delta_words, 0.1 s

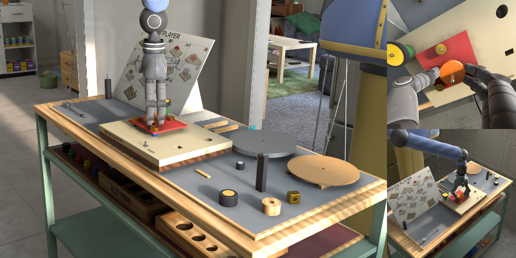R -103 407 1273, 0 100 0, 16 0 -99, 50, tips 0 -36 176, 15 36 178, -15 36 178. Base. Camera 500, 1 33 94, 100 -3 0

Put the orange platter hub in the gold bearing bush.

R down 3 tipaway 0 close 15t500515496i500489498m500488497 B500500500
